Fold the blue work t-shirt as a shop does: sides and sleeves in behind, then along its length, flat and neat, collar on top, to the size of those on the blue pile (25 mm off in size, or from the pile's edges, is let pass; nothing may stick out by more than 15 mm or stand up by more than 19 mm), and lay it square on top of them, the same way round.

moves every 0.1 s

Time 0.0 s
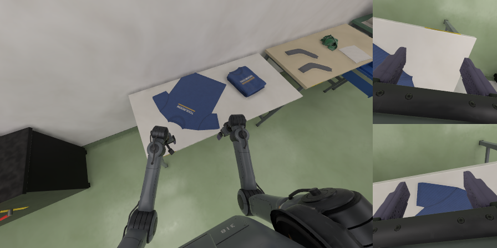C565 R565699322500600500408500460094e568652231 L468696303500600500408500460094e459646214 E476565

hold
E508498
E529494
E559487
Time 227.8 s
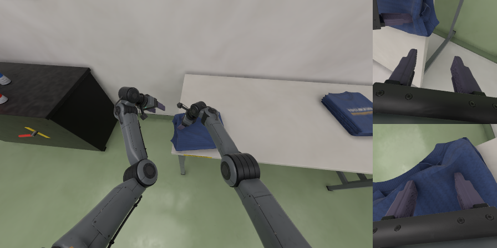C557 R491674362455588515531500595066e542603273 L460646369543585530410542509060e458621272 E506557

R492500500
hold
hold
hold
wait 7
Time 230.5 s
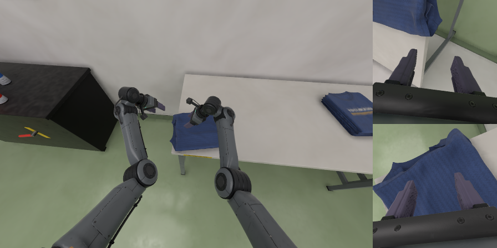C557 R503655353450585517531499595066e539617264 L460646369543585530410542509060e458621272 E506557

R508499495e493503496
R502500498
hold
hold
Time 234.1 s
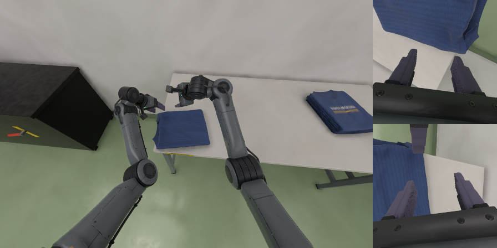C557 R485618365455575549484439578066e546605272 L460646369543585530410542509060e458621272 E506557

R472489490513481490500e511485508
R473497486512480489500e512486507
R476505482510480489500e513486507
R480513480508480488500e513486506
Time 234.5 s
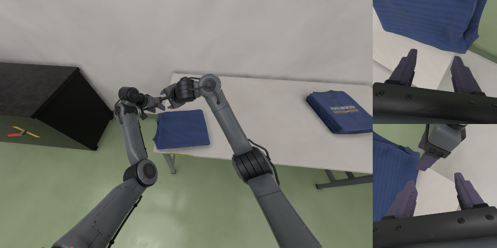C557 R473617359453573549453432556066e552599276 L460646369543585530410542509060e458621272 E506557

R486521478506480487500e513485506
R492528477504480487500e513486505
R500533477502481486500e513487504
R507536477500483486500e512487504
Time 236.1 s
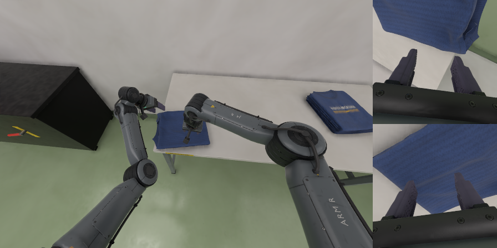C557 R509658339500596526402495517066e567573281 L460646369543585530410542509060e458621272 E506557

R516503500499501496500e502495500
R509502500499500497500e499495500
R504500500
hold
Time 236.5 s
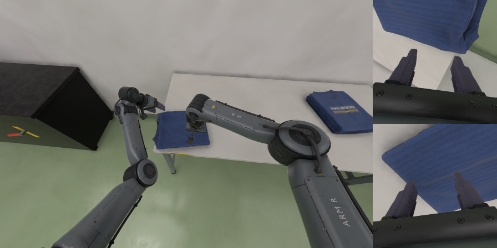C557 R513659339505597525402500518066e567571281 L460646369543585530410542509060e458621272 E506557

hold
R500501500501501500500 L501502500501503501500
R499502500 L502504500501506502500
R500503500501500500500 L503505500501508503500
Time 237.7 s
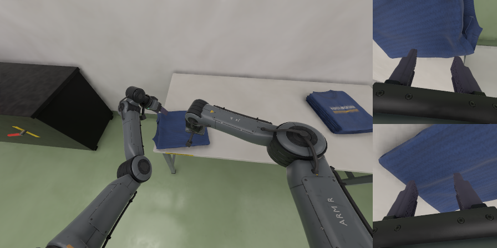C557 R513662339507595531402500521063e567574281 L463654369541589520416528546060e453619275 E506557

R500505500502501500500 L504510499502514505497
R501505500502500499500 L504510500503514505497
R500505500503500499497 L505510501503514505500
R500505500503501500500 L504510500503515505500
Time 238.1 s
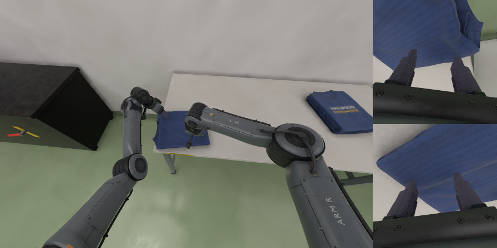C557 R513665339508594535402500522063e568575281 L465659369538591515426520564059e449618277 E506557

R500505500502501500500 L505509500503515505500
R500504500502501499500 L505510500503515505500
R500505500503501499495 L505510500503515505500
R500505500503501500500 L504510500503515505500
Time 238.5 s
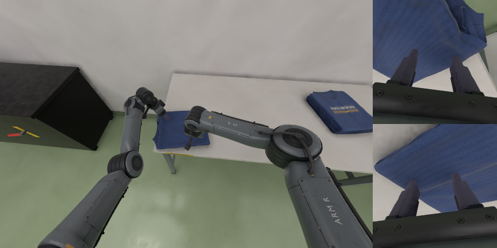C557 R513667339509592538403500523058e567576280 L467663369534594511442511581057e445616279 E506557

R500505500502501500500 L505510500503515505500
R500505500502501499500 L506510500503515505500
R500505500502501499500 L505510500502514505500
R500505500502501500500 L504509500502514505500
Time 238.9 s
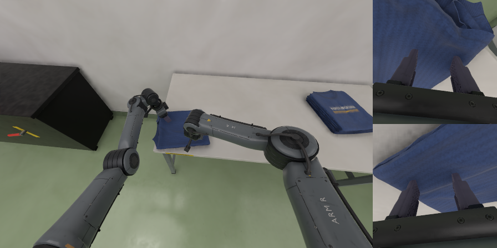C557 R513669339511591541403500525058e567578280 L470668369528596508461504592057e442612282 E506557

R500504500502501500500 L503509501503513505500
R500505500e500508499 L502508500502508503500
R499506499501500500500e502513498 L501507500
R501506500 L500506500
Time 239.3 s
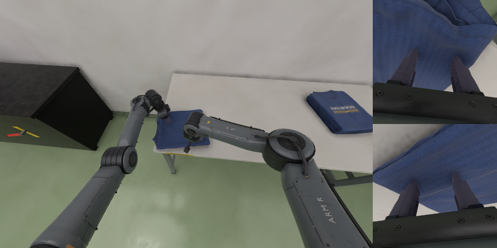C557 R513671339511590542403500526058e567581280 L471671369525597507473500596057e441611283 E506557

R501505501 L500505500
R501505501 L501505500
R499505500500500500497e499507499 L500505500
R499505499e501510498 L500505500
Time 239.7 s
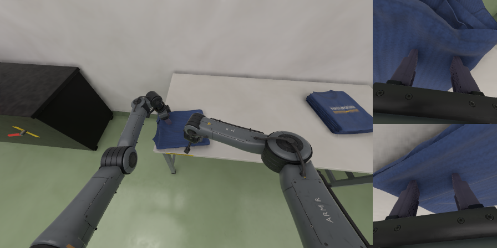C557 R513673339511590543403500526058e567584280 L471673369525597507473500596057e441611283 E506557

R500505499e502510498 L500504500
R501504500500500500508 L500503500
R500503500 L500503500500500500497
R500502500 L500502500500500500509
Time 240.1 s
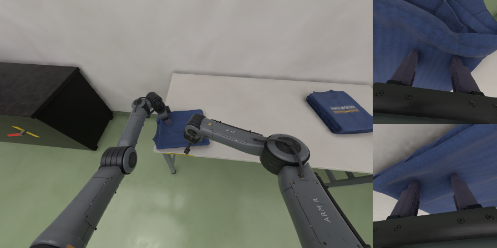C557 R513675339511590543403500526056e568586279 L471675369525597507473500596057e441611283 E506557

hold
hold
hold
hold
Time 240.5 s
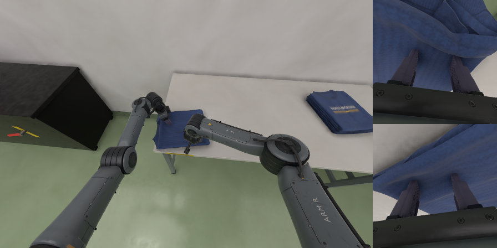C557 R513675339511590543403500526056e568586279 L471675369525597507473500596056e441611283 E506557

hold
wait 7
R505502501500499500500 L503501500
R509502503 L507502500500499500500
R513502504500498499500 L510501500500498500500
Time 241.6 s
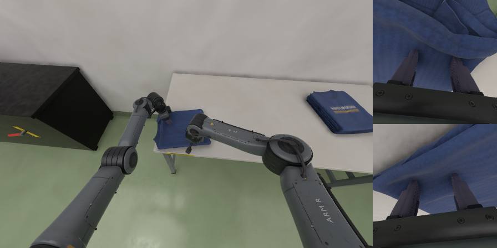C557 R516675340510590543403500524056e570586279 L473675370525597507472500596056e441611283 E506557

R514502504500497499500 L511501500500498500500
R514502504500497500500 L511501500500497500500
R515502504500497500500 L511501500500497500500
R515502505500497500500 L510501499500497500500
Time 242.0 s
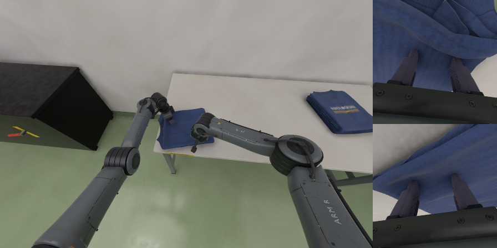C557 R521675342508590544402500520056e575585278 L477675370524597509468500595056e444611282 E506557

R515502505499496500500 L510500499500496500500
R515502505499496499500 L509501499500496499500
R515502506500495499500 L509501498500495499500
R514502506500495500500 L508501497500495500500
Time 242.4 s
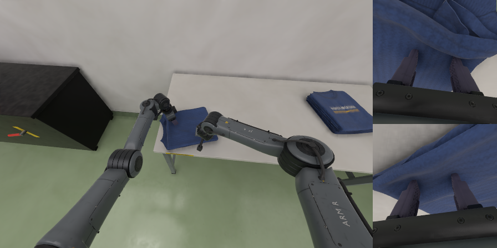C557 R527675344505590544401500513056e580585277 L481675369524597510461500592056e446613281 E506557

R513502505500494500500 L508500497500495500500
R513501507500494499500 L506501496500494500500
R512501508500493499500 L505501495500493500500
R513502508500492500500e509494498 L505501495500492500500
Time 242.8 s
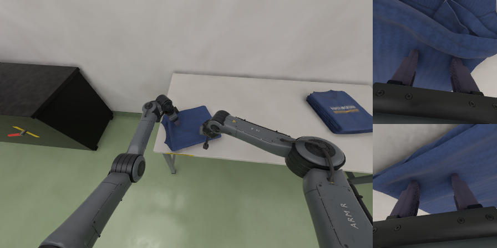C557 R531675348501590544400500503056e585583276 L483675368523597513452499588056e448617278 E506557

R513502509500491500500 L506501494499491500500
R512502510500490500500 L505500493499490500500
R511502511500490500500 L504501492500490500500
R510501511500489499500 L504501491500490500500
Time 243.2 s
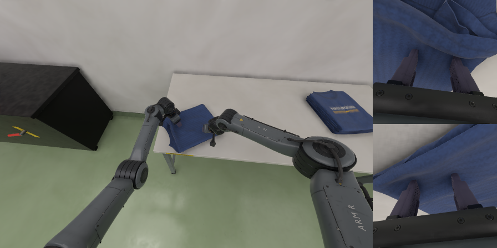C557 R536675352495590544401500488056e589582275 L485676365520597516440500580056e450623273 E506557

R510502512500488499500 L504501491500489500500
R509502512500488500500 L504500492500488500500
R508501512500488500500 L504501491500488500500
R507502512500488500500 L504501490500488500500
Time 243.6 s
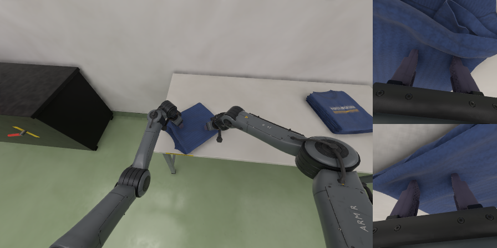C557 R539675357487590542404500470056e590581274 L487675361517597520426499568056e451628268 E506557

R505502511500489500500 L504501490500489500500
R503501507501493500500 L502501493
R502501502 L501501497500498499500
R501502500500500499500 L500500500
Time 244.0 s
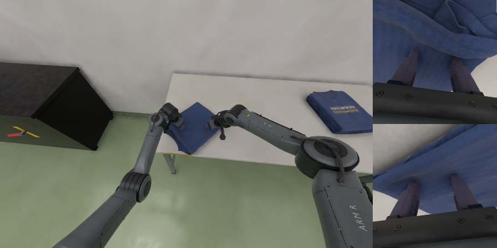C557 R540675360483590541407500462056e589581274 L488676359516596521421500561056e452632264 E506557

L500500500499500500500
hold
hold
R502502504500495500500 L501501494500495500500
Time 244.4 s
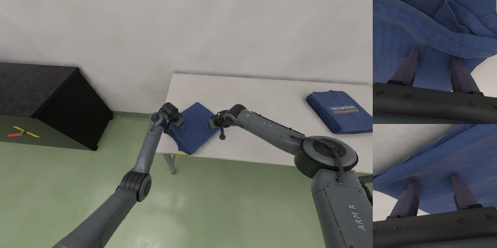C557 R540675360483590541408500462056e589581275 L488675359516597521420500560056e452631264 E506557

R503502508500489500500 L503501489500489500500
R502502509500487500500 L505501485500487500500
R501501509500486499500 L505501484500487500500
R499501508500486499500 L504501483500486500500
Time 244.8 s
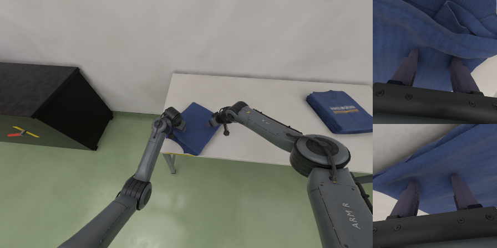C557 R541675364476590536417500444056e586581276 L490676352511597524410500544056e452636258 E506557

R498501508500486500500 L504501483500486500500
R497502506500486500500 L505501482500486500500
R497502505501486500500 L505501482500487500500
R496501504501487500500 L504501483499488500500
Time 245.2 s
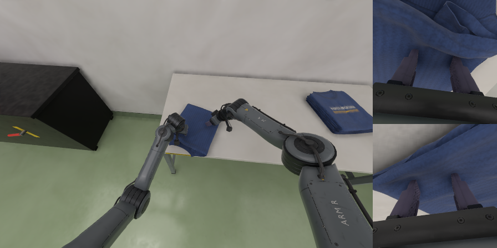C557 R540675367468590531430500428056e580582277 L492676345506596526403500524056e451641252 E506557

R496502502500489500500 L505501484499489500500
R496502501500490500500 L504501485500490500500
R495502500500491499500 L504501486500491500500
R495502499500492499500 L503501487500493500500
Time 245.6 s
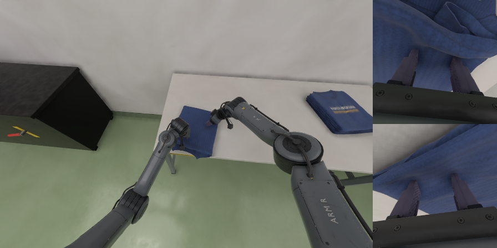C557 R538675367465590526441500419056e575583279 L494675338502596526400500509056e449643249 E506557

R496501498500493500500 L502501488500494500500
R496502497500494500500 L502501488499495500500
R496502496500495500500 L503501489499495500500
R496502495500495500500 L503500489500495500500
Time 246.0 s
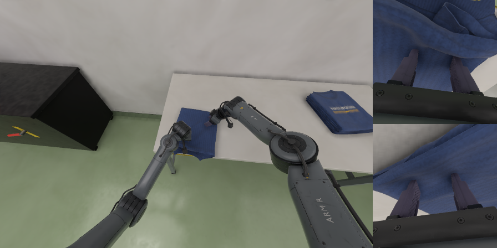C557 R536675366462590523448500414056e572583279 L495675334500597526400500501056e447644246 E506557

R496502494500495500500 L501501489500495500500
R496502493500496500500 L501501489500496500500
R497502493500496500500e504495501 L501501490500497500500
R497502493499497500500 L501501490500498500500
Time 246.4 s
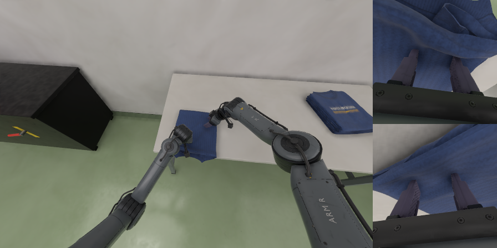C557 R535675364461590521454501411056e574582279 L495676329499596527400500496056e446646244 E506557

R497502493499498500500 L501501491499498500500
R497502493500498500500 L500501491499498500500
R498502494500498500500 L501500492500498499500
R499502495 L500501495
